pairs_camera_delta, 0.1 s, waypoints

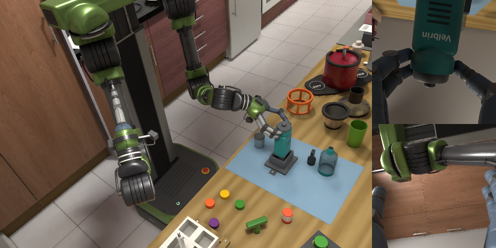R -190 -25 911, -29 -60 75, 7 76 64, 126, tips 0 -75 146, 12 74 147, -12 74 147. L 340 13 1117, 72 64 -27, 67 -55 50, 48, tips 0 32 144, 12 -34 147, -12 -31 146. Base. Camera 1745, -15 -73 -66

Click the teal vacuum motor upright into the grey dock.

R: position x=+0 y=+0 z=+0 rotation rx=-0.5 ry=+0.2 rz=+0.1 | L: position x=+7 y=+34 z=+31 rotation rx=+1.5 ry=-0.1 rz=-1.8 grip=-14 thumb thumb_x=+0 thumb_y=-33 thumb_z=-14 index index_x=+0 index_y=+31 index_z=-10 middle middle_x=+0 middle_y=+26 middle_z=-8 | base forward=+0 left=+0 turn_left=+0.0
